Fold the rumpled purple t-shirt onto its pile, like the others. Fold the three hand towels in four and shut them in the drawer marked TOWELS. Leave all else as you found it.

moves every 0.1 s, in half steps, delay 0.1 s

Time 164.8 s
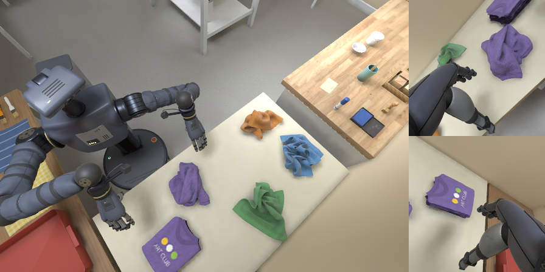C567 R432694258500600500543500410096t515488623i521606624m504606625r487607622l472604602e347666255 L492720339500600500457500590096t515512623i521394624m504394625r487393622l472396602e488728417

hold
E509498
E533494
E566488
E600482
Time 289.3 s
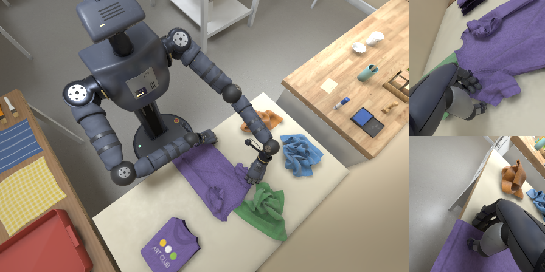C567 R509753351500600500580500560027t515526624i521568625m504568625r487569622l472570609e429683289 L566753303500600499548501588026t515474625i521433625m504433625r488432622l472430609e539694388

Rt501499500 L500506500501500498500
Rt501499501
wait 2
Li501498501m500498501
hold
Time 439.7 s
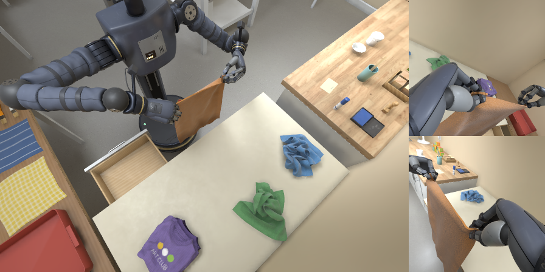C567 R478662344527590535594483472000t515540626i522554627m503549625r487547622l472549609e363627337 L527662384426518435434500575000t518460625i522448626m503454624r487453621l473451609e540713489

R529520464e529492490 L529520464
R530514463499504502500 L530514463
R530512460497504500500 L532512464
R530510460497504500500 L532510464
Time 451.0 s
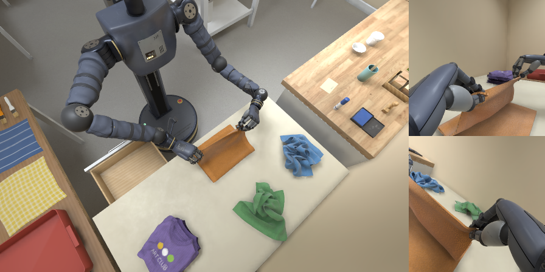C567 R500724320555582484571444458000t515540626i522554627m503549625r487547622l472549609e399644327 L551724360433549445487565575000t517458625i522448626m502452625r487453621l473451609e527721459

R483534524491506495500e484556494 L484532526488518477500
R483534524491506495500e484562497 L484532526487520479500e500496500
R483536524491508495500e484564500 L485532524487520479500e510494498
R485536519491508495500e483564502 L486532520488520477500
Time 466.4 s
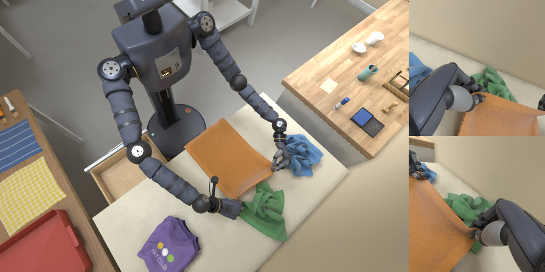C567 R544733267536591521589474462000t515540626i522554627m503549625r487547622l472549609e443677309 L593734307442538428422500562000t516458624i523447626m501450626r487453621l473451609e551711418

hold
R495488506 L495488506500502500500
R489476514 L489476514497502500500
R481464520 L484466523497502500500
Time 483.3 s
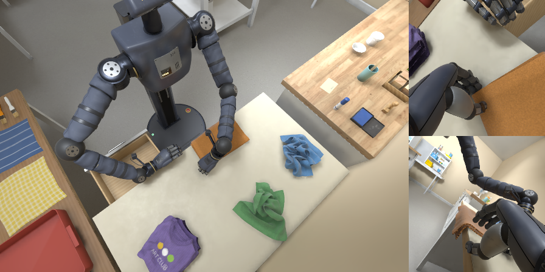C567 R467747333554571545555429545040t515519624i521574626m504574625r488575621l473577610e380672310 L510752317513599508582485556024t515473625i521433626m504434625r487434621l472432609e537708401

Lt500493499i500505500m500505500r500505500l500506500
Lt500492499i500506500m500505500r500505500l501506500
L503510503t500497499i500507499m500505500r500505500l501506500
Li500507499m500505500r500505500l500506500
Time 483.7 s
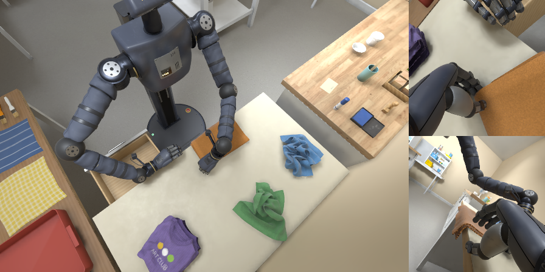C567 R467747333554571545555429545040t515519624i521574626m504574625r488575621l473577610e380672310 L510752317513599509581485556016t515470625i521438626m504440625r487441622l472440609e537708401

Li500507500m500505500r500505500l500506500
Lm500506500r500505500l500506500
Li500506500m500506500r500505500l500506500
Li500507499m500506500r500505500
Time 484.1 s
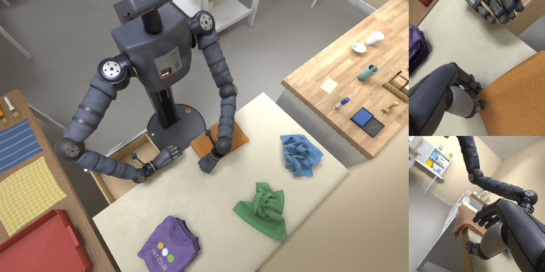C567 R467747333554571545555429545040t515519624i521574626m504574625r488575621l473577610e380672310 L510752317513599509581484556008t515469625i521445626m504446626r487447622l472447610e537708401

Lt500497500i499504499m500501500r500505500
Lt501483495i499510496m501504497
Lt503469488i498515493m501507495
L500510503t505461482i498519491m501510495
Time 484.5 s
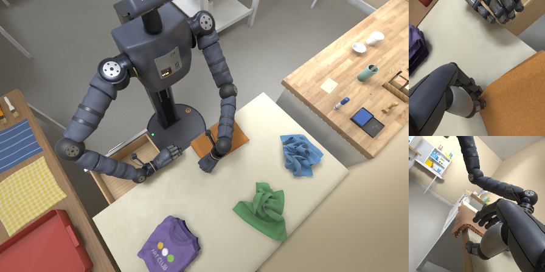C567 R467747333554571545555429545040t515519624i521574626m504574625r488575621l473577610e380672310 L510752317513599509581484556002t515468625i521452625m504451625r487453622l472451610e537708401

hold
Li498517491
L500508500t505463482i498518491m500511495
hold
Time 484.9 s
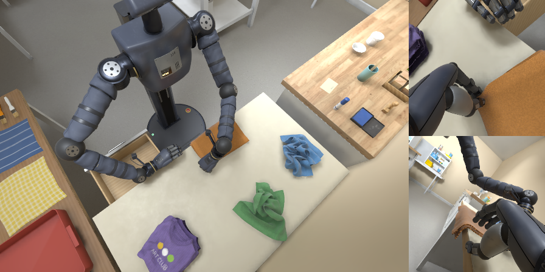C567 R467747333554571545555429545040t515519624i521574626m504574625r488575621l473577610e380672310 L511753317513599509581484556000t515465624i521453625m506451625r487453622l472451610e537708401

Lm501511494
Lt505464482i497520489
hold
hold
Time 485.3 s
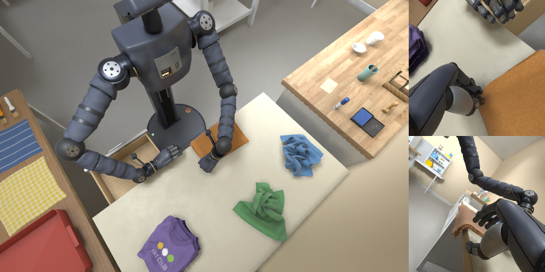C567 R467747333554571545555429545040t515519624i521574626m504574625r488575621l473577610e380672310 L511752317513599509581484556000t515463624i521452625m504455625r487453622l472451610e537708401

Lm501509495
Li496521489
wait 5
L500500500497500503500
L500500500496500507500
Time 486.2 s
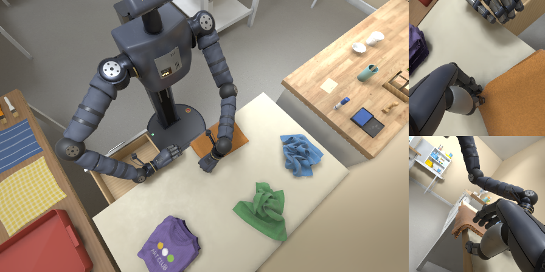C567 R467747333554571545555429545040t515519624i521574626m504574625r488575621l473577610e380672310 L511752317513599508581484556000t516461624i522451625m505454625r487453622l472451610e537708401

L502498501494498511500
L503492500493498512500
L503488500493500512500
L501486498493500512500
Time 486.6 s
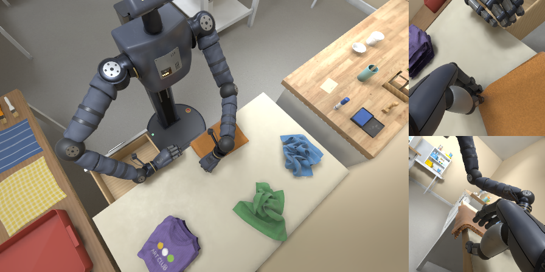C567 R467747333554571545555429545040t515519624i521574626m504574625r488575621l473577610e380672310 L511751317506600504582493557000t515459623i522450625m505459623r487453622l472451610e538709403

L501490498494498508500
L500494500496498505500
L500496500497500503500
hold
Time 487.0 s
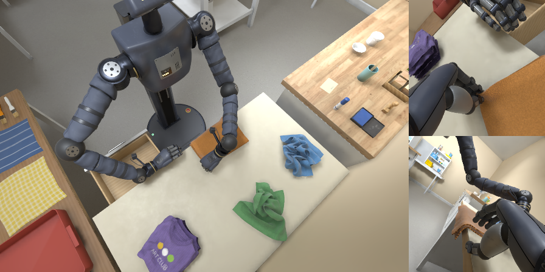C567 R467747333554571545555429545040t515519624i521574626m504574625r488575621l473577610e380672310 L510749316500600500582500558000t515459623i522450625m505459623r487453622l472451610e539711405

hold
hold
R511494506
R524488512
R534484518
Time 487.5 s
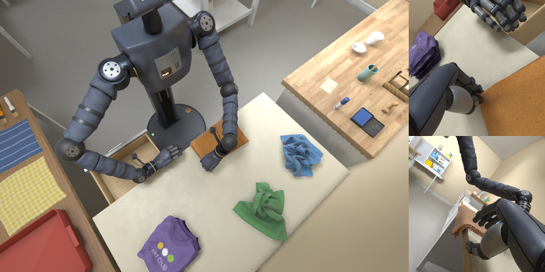C567 R468747333554571545555429545040t515519624i521574626m504574625r488575621l473577610e380672310 L510749316500600500582500557000t515459623i522450625m505459623r487453622l472451610e539711405

R540482520
R545484521
R545488524
R545492524498502499500
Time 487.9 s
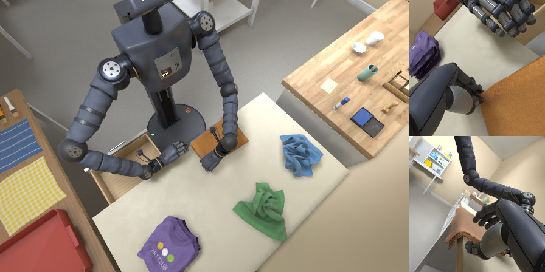C567 R476744337554571545555429545040t515519624i521574626m504574625r488575621l473577610e384672308 L511749316500600500582500557000t515459623i522450625m505459623r487453622l472451610e539711405

R546494523
R546498523
R546502523
R545504524
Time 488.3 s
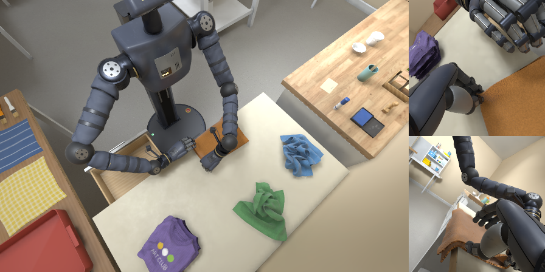C567 R486742342555571544555430545040t515519624i521574626m504574625r488575621l473577610e390675307 L510749316500600500582500557000t515459623i522450625m505459623r487453622l472451610e539711405

R546506523e542514493
R536516519
R524524515
R512524507
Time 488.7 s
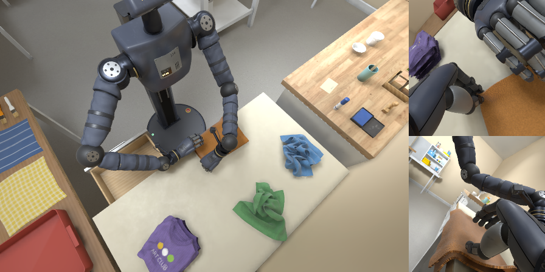C567 R496744347555571544555429545040t515519624i521574626m504574625r488575621l473577610e398678305 L511749316500600500582500557000t515459623i522450625m505459623r487453622l472451610e539711405

R504520501
R500512500
hold
Rt499496501
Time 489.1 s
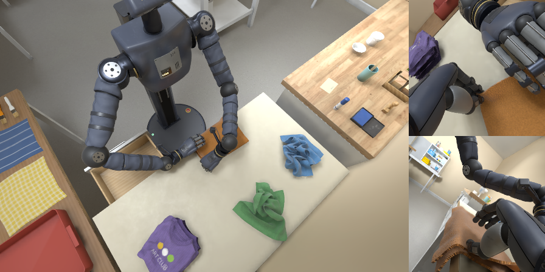C567 R497748348555571544555429545037t516523624i521574626m504574625r488575621l473577610e400681306 L510749316500600500582500557000t515459623i522450625m505459623r487453622l472451610e539711405

R500504500t499495501
hold
Rt499494501 L501500498
R501504496t499493501 L504502495
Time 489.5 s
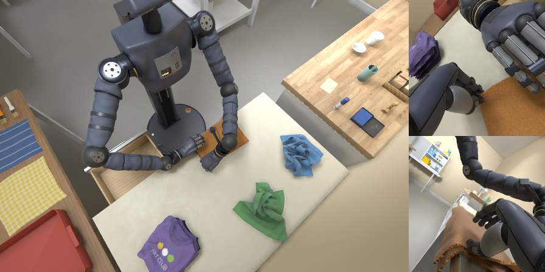C567 R497748348555571544555429545036t515523624i521574626m504574625r488575621l473577610e400681306 L510749316500600500582500557000t515459623i522450625m505459623r487453622l472451610e539711405

R505504491t499492501 L505502491499498502500
R507504485t498491501 L506500487499496504500
R508504481 L507500482499496504500
R508506481t497490501 L507502482499496502500
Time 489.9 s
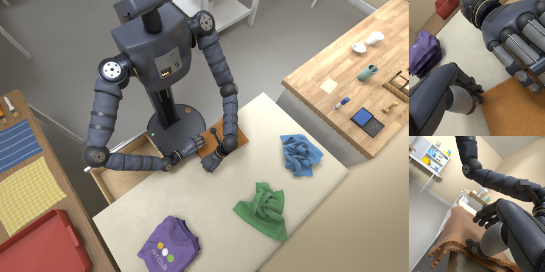C567 R498748346555571544555429545037t517523624i521574626m504574625r488575621l473577610e401681306 L511749315499600499581502559000t515459623i522450625m505459623r487453622l472451610e538710404

R508506481500500500500t497489501 L508502484499496502500
R507506479 L508502484497496503500
R508506481t496488501 L508502484
R508508481t496488501 L508502484497498503500
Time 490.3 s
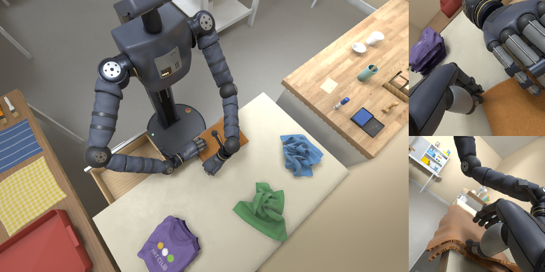C567 R500748343555571545555429545037t516522624i521574626m504574625r488575621l473577610e403681305 L513750311497600498579504561000t515459623i522450625m505459623r487453622l472451610e537709402

R505508481500500500500t496487501 L508502484497496503500e505490491
R505508481 L507502485e509486492
R506508484t495486501 L507502485499498502500e509486492
R505508488 L505502488499498502500e507488495
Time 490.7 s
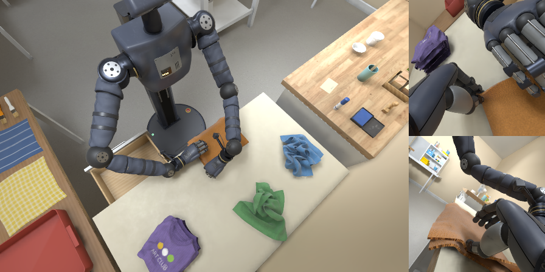C567 R501748339555570545555429544037t516522624i521574626m504574625r488575621l473577610e405681305 L514750308495600497578506562000t515459623i522450625m505459623r487453622l472451610e538706400

R503508490t495485500 L504502493499498502500e505492497
hold
Rt496484500
Rt496484500
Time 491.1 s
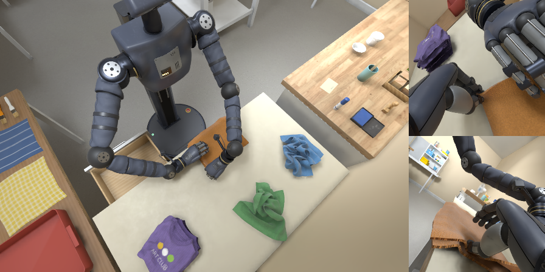C567 R502748338555570545555429544038t515521624i521574626m504574625r488575621l473577610e405681305 L515750306494600496577507563000t515459623i522450625m505459623r487453622l472451610e539704399

hold
Rt496484500
Rt496484500
Rt496483500
R498502496
R495492496
R487484494499498502500
R475478495t499489499
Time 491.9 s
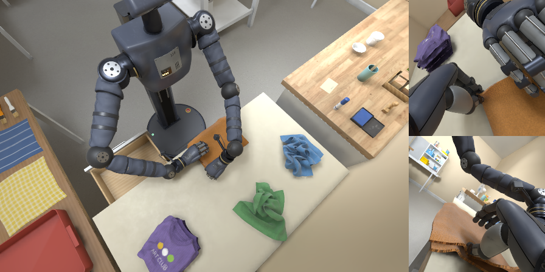C567 R502747337555571545555429544044t513515625i521574626m504574625r488575621l473577610e405680305 L515750306494600496577507563000t515459623i522450625m505459623r487453622l472451610e539704399

R466482498t501494499
R457490501t502500500
R455496504t503509501
R455498504t502512501
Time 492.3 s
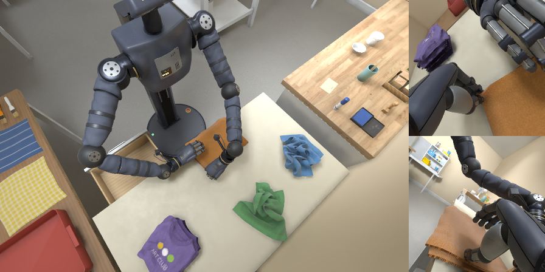C567 R495743337554571545555430545054t512506624i521574626m504574625r488575621l473577610e398676305 L515750306494600496577507563000t515459623i522450625m505459623r487453622l472451610e539705399

R455500504t502511500
R454500506
R455506504
R459512505
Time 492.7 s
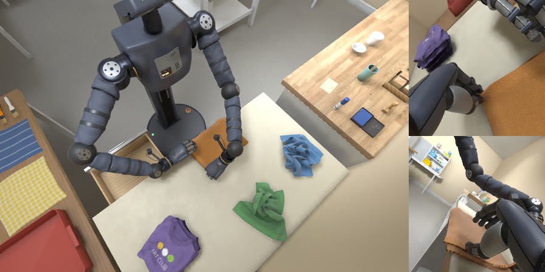C567 R485743338554571545555430545041t515518625i521574626m504574625r488575621l473577610e390674306 L515750306494600496577507563000t515459623i522450625m505459623r487453622l472451610e539704399

R465520505
R472524503e492504504
R479524503e499504502
R486518501
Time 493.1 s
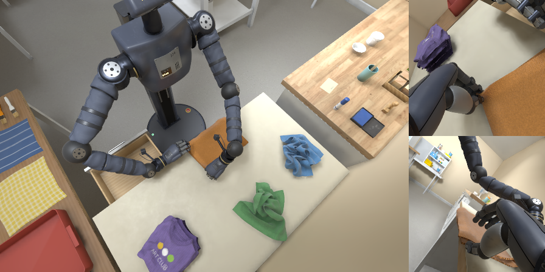C567 R477747339554571545555430545040t515519624i521574626m504574625r488575621l473577610e385675308 L515750306494600496577507563000t515459623i522450625m505459623r487453622l472451610e539705399

R493510502
hold
R500500500
R500500500
hold
R502504501500504500500
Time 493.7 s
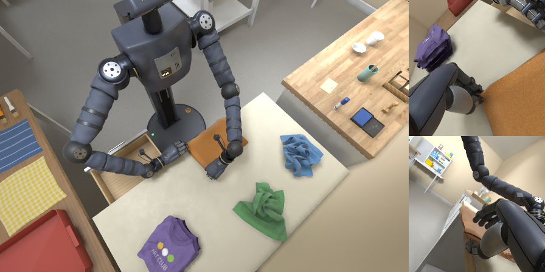C567 R475749339554571545555430545040t515519624i521574626m504574625r488575621l473577610e385675308 L515750306494600496577507563000t515459623i522450625m505459623r487453622l472451610e539704399

R503510503500508500500
R508514506500512500500
R511516509500516500500
R511516512500516500500
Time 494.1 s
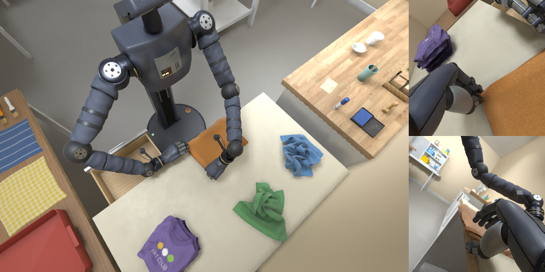C567 R477752340557571541558430541040t515519624i521574626m504574625r488575621l473577610e384678309 L515750306494600496577507563000t515459623i522450625m505459623r487453622l472451610e539704399

R515512513500512500500
R518506512500508500500
R520502514
R520502514
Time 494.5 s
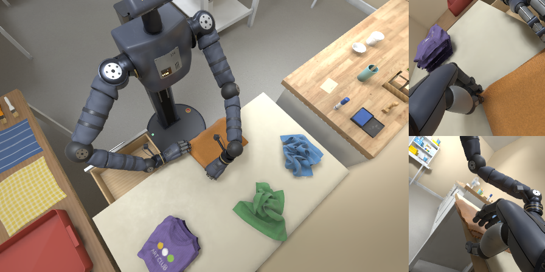C567 R480754342560571537561429537040t515519624i521574626m504574625r488575621l473577610e384680310 L515750306494600496577507563000t515459623i522450625m505459623r487453622l472451610e539704399

R521502512
R520502511
R517500511
R514500509
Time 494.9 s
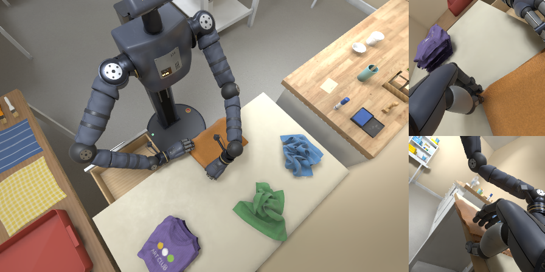C567 R484754344560571537561430536040t515519624i521574626m504574625r488575621l473577610e387683310 L515750306494600496577507563000t515459623i522450625m505459623r487453622l472451610e539704399

R511500506
hold
hold
R502500501
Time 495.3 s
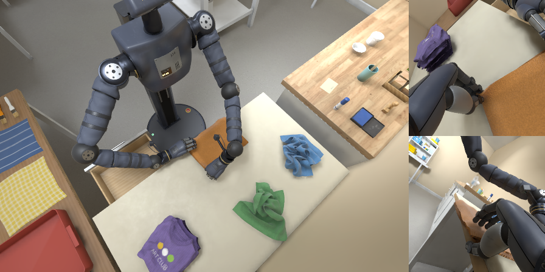C567 R486754346560571537561430536040t515519624i521574626m504574625r488575621l473577610e388683310 L515750306494600496577507563000t515459623i522450625m505459623r487453622l472451610e539704399

hold
hold
R498498499t500504500i500495500m500496500r500496500l500497500
R498496499t500505500m500495500r500495500
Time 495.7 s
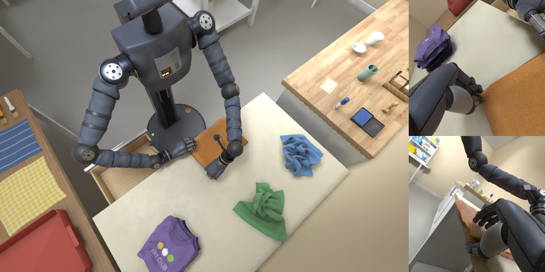C567 R486754346560571537561430536040t515519624i521574626m504574625r488575621l473577610e388684310 L515750306494600496577507563000t515459623i522450625m505459623r487453622l472451610e539704399

R498494499i500494500m500495500r500495500l500497500
R498494499t500504500i500494500m500495500r500495500l500496500
R497494497t500504500i500494500m500495500r500495500
R497494497t500504500i500494500m500495500r500495500l500496500
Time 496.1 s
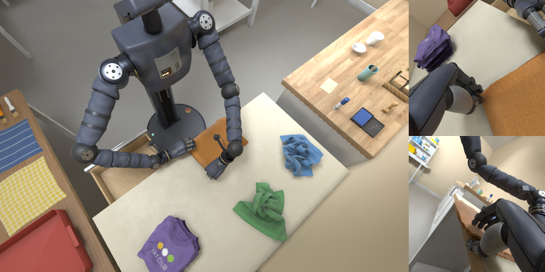C567 R486753345560571537561430536026t515525625i521565626m504566625r488567621l473571610e387683310 L515750306494600496577507563000t515459623i522450625m505459623r487453622l472451610e539704399

R500494497t500505500i500494500m500495500r500495500l500495500
Rt500505500i500494500m500495500r500495500l500495500
R501498496t500505500i500494500m500495500r500495500l500495500
R501498496t500505500i500494500m500495500r500495500l500494500
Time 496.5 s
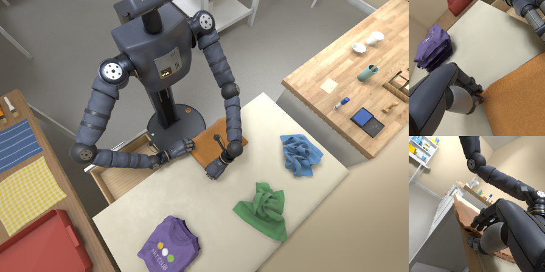C567 R486752345560571537561430536015t516530625i521559626m504561625r488561622l473566610e387682310 L515750306494600496577507563000t515459623i522450625m505459623r487453622l472451610e539704399

R502498494t499505500i500494500m500495500r500495500l500494500
R502498494t499505500i500493500m500495500r500495500l500494500
R503498497t498506500i500493499m500495500r500495500l500494500
Rt498507499i500492498m500495500r500495500l500494500
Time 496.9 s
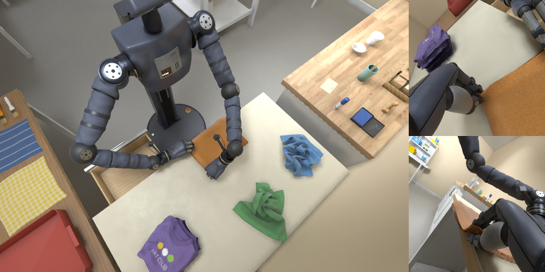C567 R486752344560571537561429536006t518534625i522554627m504555626r488555622l473559610e387682309 L515750306494600496577507563000t515459623i522450625m505459623r487453622l472451610e539704399

R501500498498500499500i499495499m500494500r500495500l500494500
Rt497504499m500494500r500495500l500494499
Rt498512496i499493497m500497498r500496500l500495499
Rt500526490i498485494m500494496
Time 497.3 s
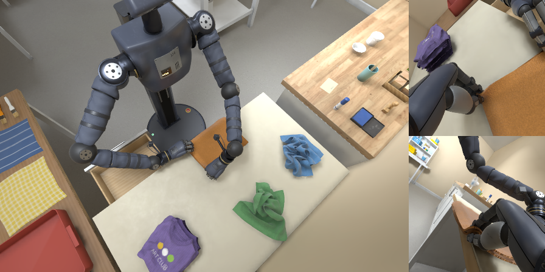C567 R486752344561571537561429537003t518533626i521553626m504551627r488549622l473551609e387682309 L515750306494600496577507563000t515459623i522450625m505459623r487453622l472451610e539704399

Rt502539482i497478490m501491494
Rt503541479i497476489m501490494
hold
hold
hold
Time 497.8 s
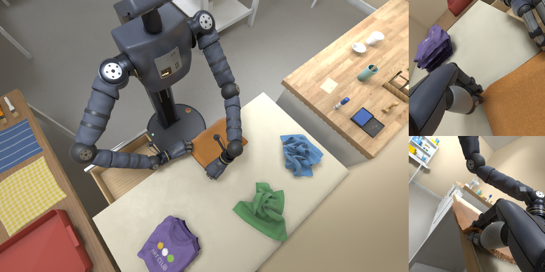C567 R486752344561571537561429537000t518536625i522552626m504551625r488547622l473549609e387682309 L515750306494600496577507563000t515459623i522450625m505459623r487453622l472451610e539704399

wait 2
Re488512508
Re478524518
Re474530522
Re475530524
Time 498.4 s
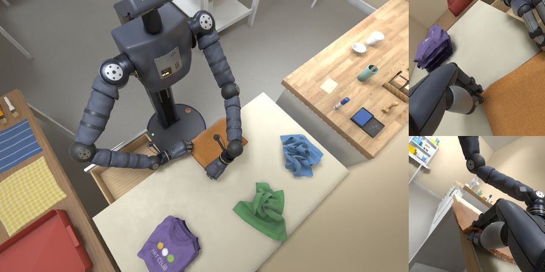C567 R486752344560571537560429537000t518536625i522552626m504551625r488547622l473549609e385684311 L515750306494600496577507563000t515459623i522450625m505459623r487453622l472451610e539705399

Re477530525
Re478532526
Re481532526
Re483532527
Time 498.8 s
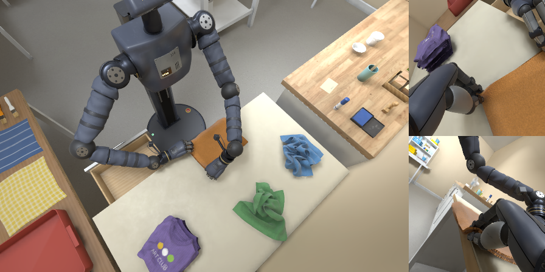C567 R486752344560571537560429537000t518536625i522552626m504551625r488547622l473549609e380690316 L515750306494600496577507563000t515459623i522450625m505459623r487453622l472451610e539704399

Re484532529
Re486534530
Re486534533
Re488536534
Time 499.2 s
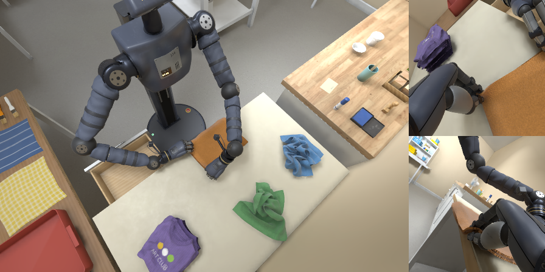C567 R486752344560571537560429537000t518536625i522552626m504551625r488547622l473549609e376697322 L515750306494600496577507563000t515459623i522450625m505459623r487453622l472451610e539705399

Re489536535
Re492538538
Re494540542
Re496542546
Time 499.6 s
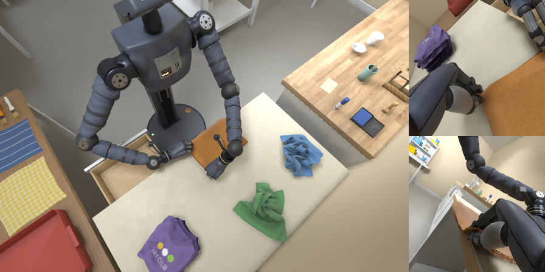C567 R486752344560571537560429537000t518536625i522552626m504551625r488547622l473549609e374705330 L515750306494600496577507563000t515459623i522450625m505459623r487453622l472451610e539705399

Re501544550
Re504546552
Re510548554
Re516548560
